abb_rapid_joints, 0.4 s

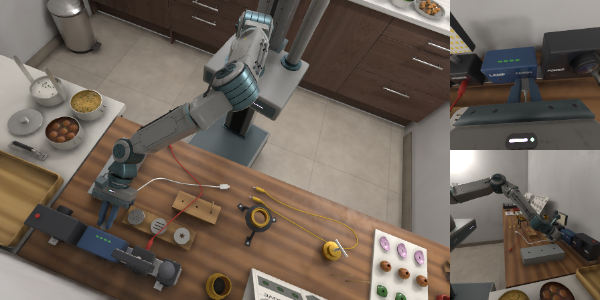R joints -21 71 -47 84 136 46 70, 819 -40 61, 80 16 -57, 20 -98 -1, 16. Torso joints 583. Base. Camera 842 255 881, -46 -14 -88, -51 85 14
MoveAbsJ [-21.2,70.8,-47.4,84.2,135.5,45.5,70.3], vmax, fine, tool0;
g_MoveTo 16.0;
Set_torso [583.2];
Set_base [0.0,0.0,0.0];

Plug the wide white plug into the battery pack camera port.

MoveAbsJ [-20.6,71.7,-46.9,81.6,135.7,44.4,70.9], vmax, fine, tool0;
g_MoveTo 8.9;
